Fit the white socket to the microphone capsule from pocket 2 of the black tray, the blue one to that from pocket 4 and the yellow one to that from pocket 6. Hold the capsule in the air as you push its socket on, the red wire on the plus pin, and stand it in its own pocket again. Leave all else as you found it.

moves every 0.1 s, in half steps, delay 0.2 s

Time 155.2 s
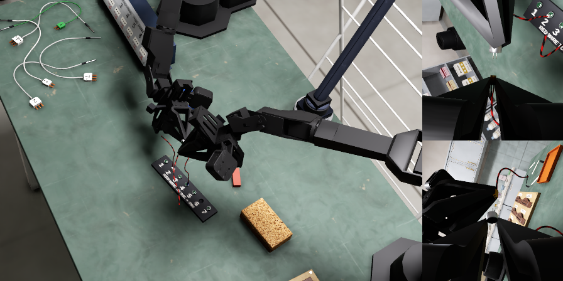C555 R513768435535499406474596489008 L506764425429570506567570475005

hold
L505472504498496509500
L503492505491492508500
L506498508487490510500
L505502510485490511500
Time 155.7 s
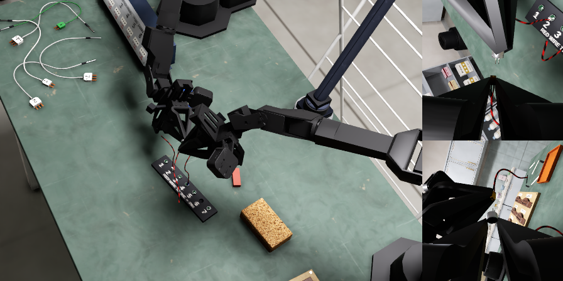C555 R513768435535499406474596489008 L506763426427568503566571476005

L503502508488494508500
L503498505
hold
hold
R500472500492500506500 L500482500493506505500
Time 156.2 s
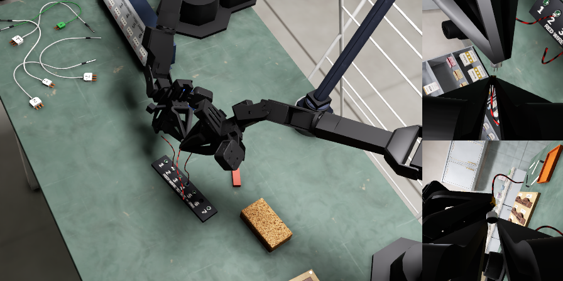C555 R513768435535499406474596489008 L507764427425566496564572474005

R500472500490500512500 L499472502488514505500
R500470500488500516500 L500470506485516505500
R498470499488500514500 L502470510488516505500
L504470514
R497468497 L504470517500508506500
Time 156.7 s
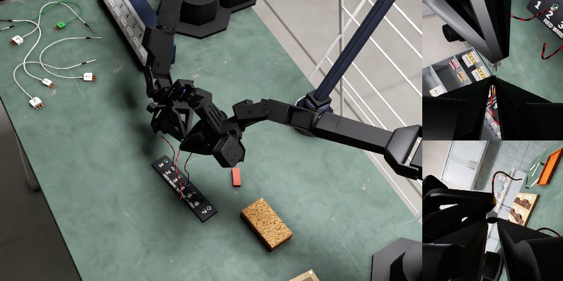C555 R513768435535499406468594487008 L507764427425566496562569463005

R497466497492502501500 L506472518
R495464496 L507472522
R494462495493502496500 L511474528509502505500
R491460495494504489500 L511476533516498503500
R490458494496504483500 L516476540521496503500
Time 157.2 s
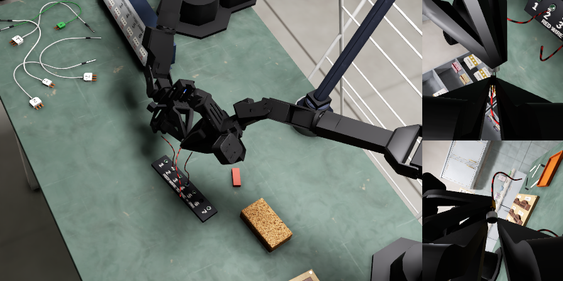C555 R513768435535499406467594487008 L507764428425566496562569463005

R490456494496504480500 L518478547523496504500
R487458494491504498500 L518476547512504505500
R485458495487504512500 L515474544500514506500
R485460495487504512500 L516476546500516506500
R484458494490504502500 L516476546506510505500
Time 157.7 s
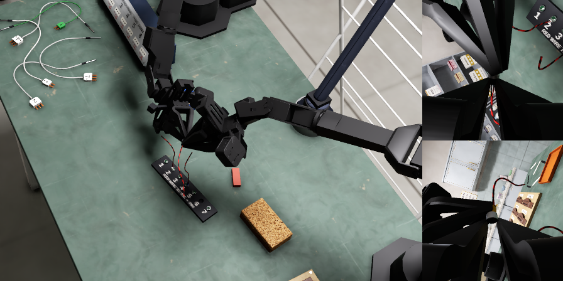C555 R513768434535499406471595487008 L508764429425566497563571469005

R484458494492504493500 L516476546
R487460494 L516476543
R491466498494502498500 L508472525506504505500
R496474499494500500500 L499468507502502507500
L500468506
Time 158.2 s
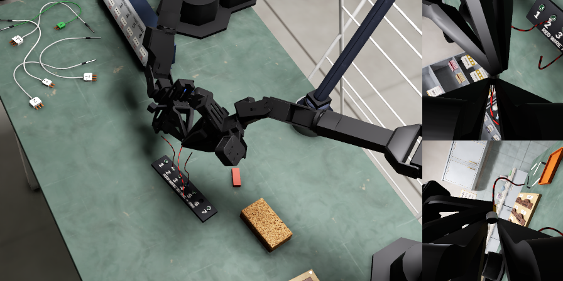C555 R513768434535498406472595488008 L508764429425566497563571470005

L501468508
hold
R496474499494502500500
hold
hold
L501470508503502505510
R496474499 L501470508503502505508
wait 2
L499468504
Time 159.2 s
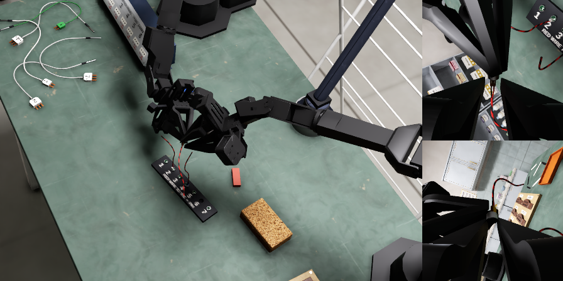C555 R513768434535498406472595488008 L508764430425566498563571470013

R498472499494500500500 L498462499505500507500
R501472498 L498454496505500510500
L498452493506502508500
L498452493509504508500
L500452494513508506500
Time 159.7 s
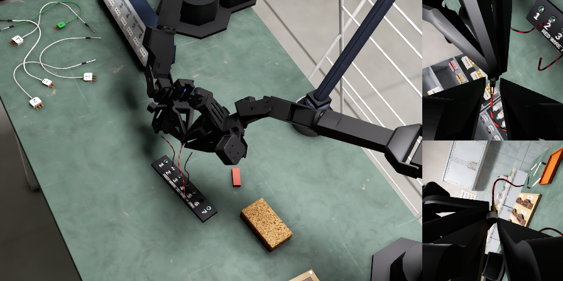C555 R513768434535498406472595488008 L508764429425566498563571470013

L500452497516512506500
L500452497520518504500
L500452497524522502500
L500450497528524501500
L497450497533526499500
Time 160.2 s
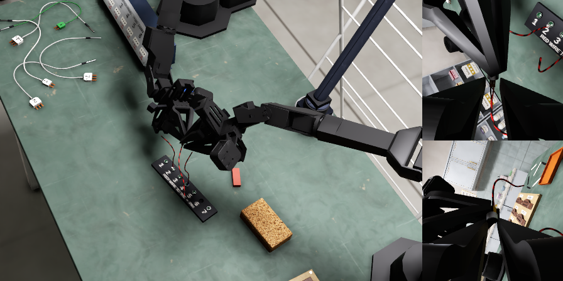C555 R513768434535498406472595488008 L508764430428568512562572468013

L494462498535528496500
L490474499538528493500
L489474498539528491500
L489474498539528491500
L487476500539530491500
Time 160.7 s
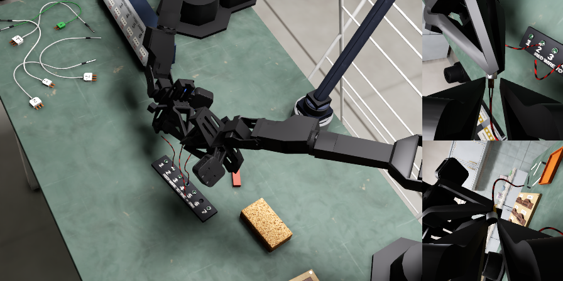C555 R514768434535498406472595488008 L507763430437568537560573468013

L487476502539532491500
L490476502539532491500
L490476502536530492500
L490474499535528493500
L490476499531526495500
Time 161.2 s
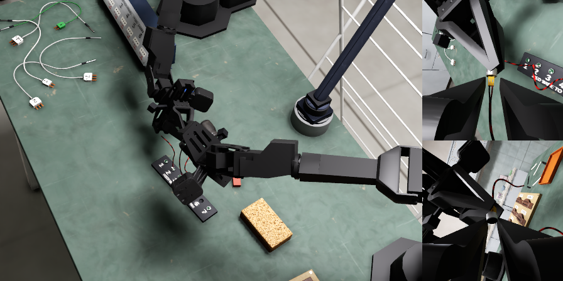C555 R514768434535498406472595488008 L506763430455560567560575473013

L492476501525522495500
L492478501520518499500
L493478499516514500500
L493480499511510502500
L493480499509506502500
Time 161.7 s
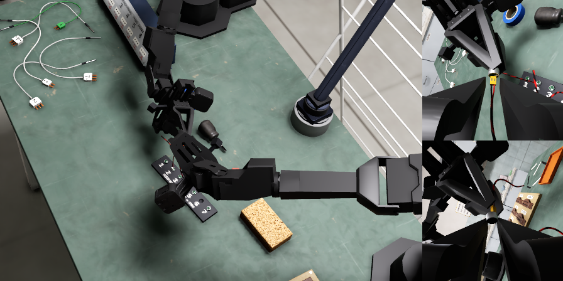C555 R514768434535498406472595488008 L506762430467552579560576475013

L494480500
hold
hold
L494480500503500505487
hold
hold
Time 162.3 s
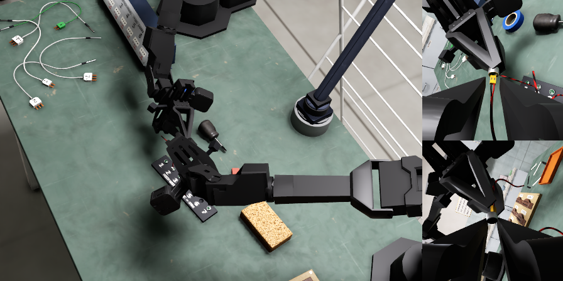C555 R514768434535498406472595488008 L506762430470550581560576476013

R500472500 L496480499502500504500
hold
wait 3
R500472500493500502512
hold
hold
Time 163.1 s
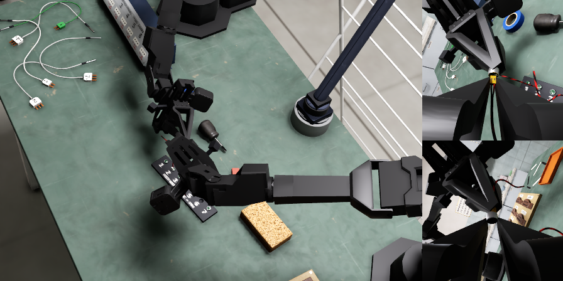C555 R514768434535498406472595488016 L506762430470549581559577476005

hold
R499468504 L498472496500500506500
R498462511492500501500 L504456490499500510500
R498462527 L522450477493504515500
R496462544 L550450461482510521500
R490460557 L585454447467520532500
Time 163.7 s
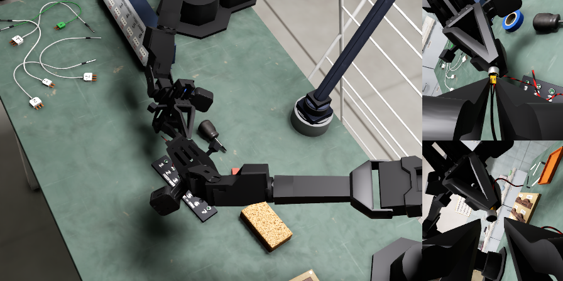C555 R514769436535499406472595488020 L507763428470551580559576473005

R478462563 L616466439448532545500
R462458557 L628484441433546553500
R444452544 L621502446422560560500
R443448530 L592524461419574560500
R456450517 L554550478418588556500
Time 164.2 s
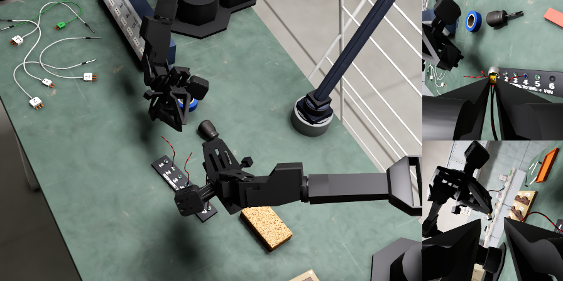C555 R509768445535499406472595488020 L525764418473570566530571437005

R477454509490500502500 L511570496419596551500
L471582515420602547500
L440592530428598541500
R497456500 L424592540440586536500
L428582538455566527500
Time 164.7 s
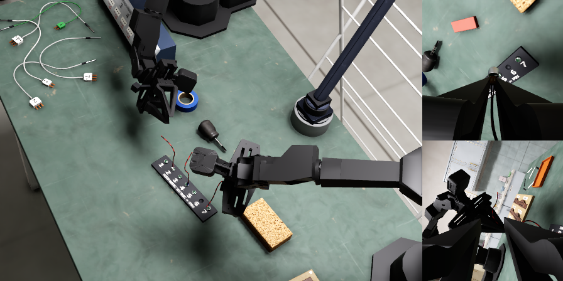C555 R504768447535499406472595488020 L528782418481593532455521413005

L443568530472542521500
L463550518
L479532509493510508500
L489516504
L493504502
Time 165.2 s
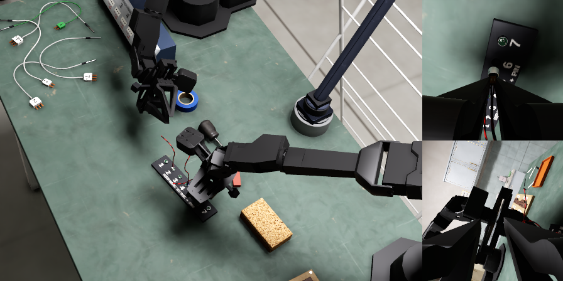C555 R504768447535499406472595488020 L520795421480595522434503425005

hold
hold
hold
R498466499490500502500 L496498499501496498500
R498474499493500502500 L494502498500490497500
R498476499 L494506500
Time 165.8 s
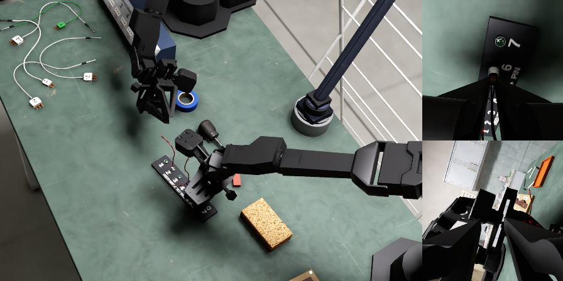C555 R504767447535499406472595488020 L520797421479595521434502425005

L493504502501494498500
R498478499 L493502505
L492500506
L489494506
L485492508
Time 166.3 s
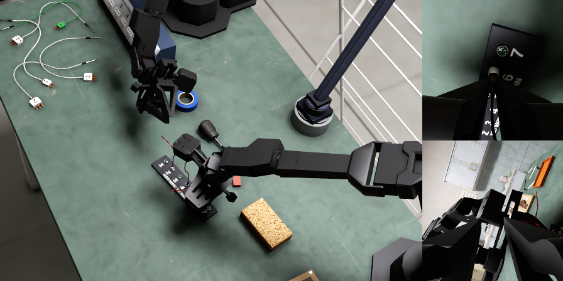C555 R504767447535498406472595488020 L520800421481596520437504423005

L485492508500500503500
L488492508
L489492506
L489490506502500504500
L489476504505500510500
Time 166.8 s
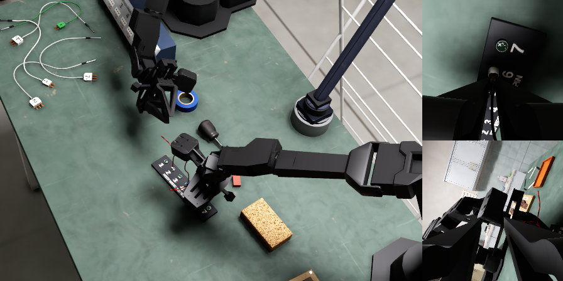C555 R504767447535498406472595488020 L519800422481596520437504422005

L489462501511498518500
L491460498516498524500
L494462495521498531500
L494462495524498534500
L494464492525496535500
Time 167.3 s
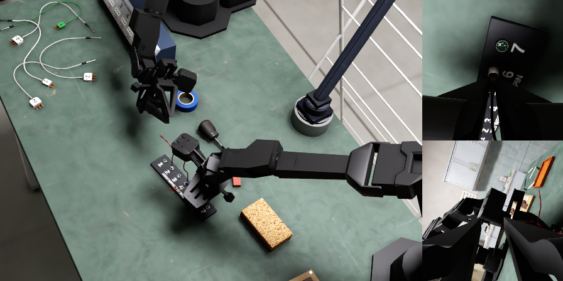C555 R504767447535498406472595488020 L519800422474593525437504423005

L494464492522494532500
L494464492519494527500
hold
L494466495508496515500
hold
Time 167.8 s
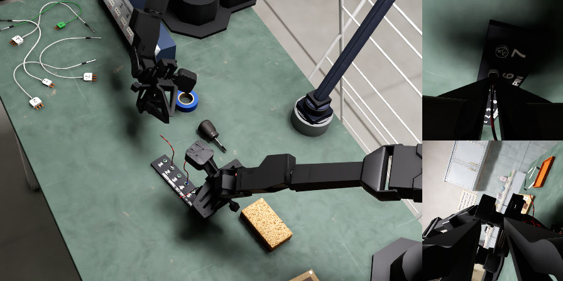C555 R504767447535498406472595488020 L519800421460584536437503423005

hold
hold
R498478499494500500504 L494466498502498507519
hold
hold
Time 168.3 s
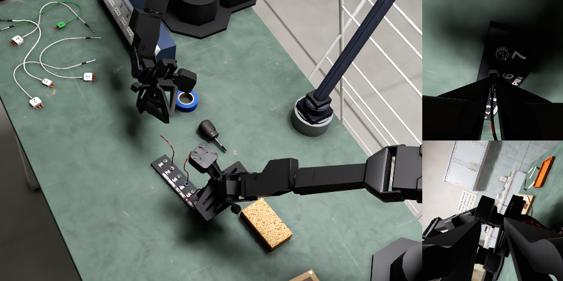C555 R504767447535498406472595488024 L519800420458583536438503422006

hold
R499476502 L493464499
R498466509 L497460497502500507500
R493454520492500501500 L504454493
R482436548493500499500 L517444480502502507500
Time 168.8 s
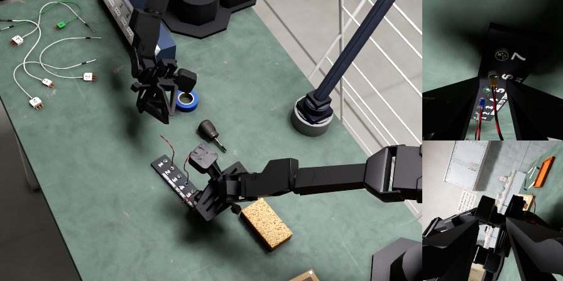C555 R504767448535499406472595488024 L519800420458583536438503422024

R471416573 L534434466
R462400596 L557418446
R457396611 L576402431
R459398612 L584392424
R466410603493502505500 L582394426502500507500
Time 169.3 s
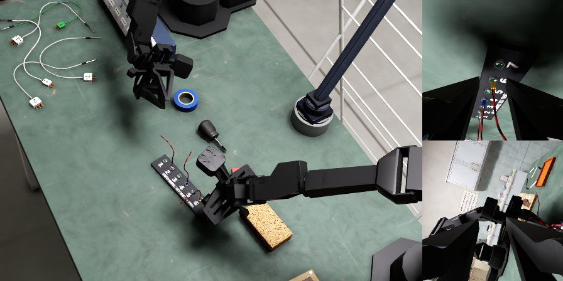C555 R498758460535498406474596488024 L528794413459584536437503423024

R479430577 L567410441
R488450551495502506500 L548430457501500508500
L527450475
R500474516 L513464488
hold
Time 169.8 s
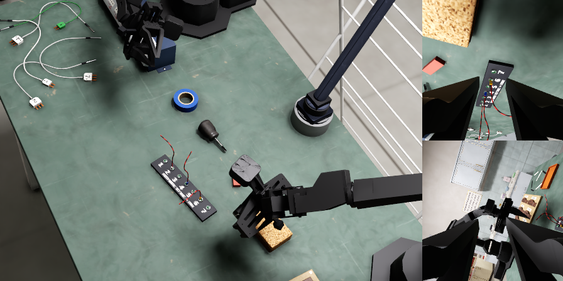C555 R493749474534498406472595488024 L540781403458583537437503423024

hold
hold
R503476505
hold
hold
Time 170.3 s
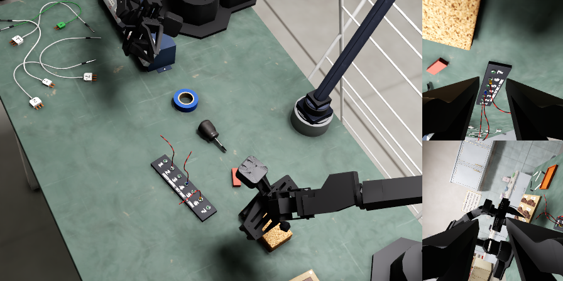C555 R493749474534499406472595488024 L541781402458583537437503422024

hold
hold
hold
hold
hold
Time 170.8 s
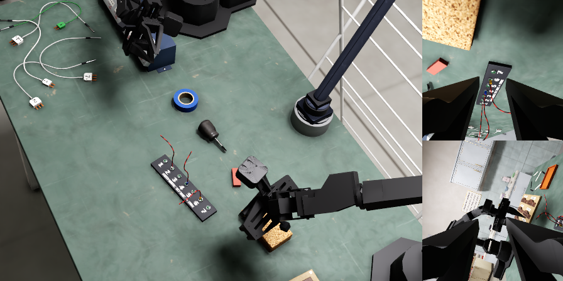C555 R493749474534498406472595488024 L541781402458583537437503422024

done
